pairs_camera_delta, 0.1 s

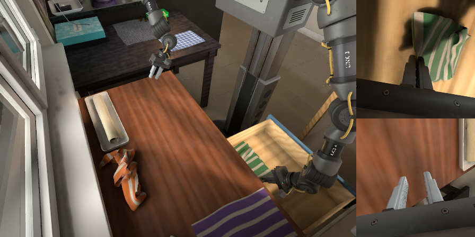R -137 -240 1125, -45 76 47, -76 -4 -65, 30. L 419 291 952, -44 23 87, -38 -92 5, 3. Camera 1606, -1 -65 -76

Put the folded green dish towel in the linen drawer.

R: position x=+0 y=+0 z=+0 | L: position x=+9 y=+15 z=-8 rotation rx=-0.4 ry=+0.2 rz=-0.2 grip=-2
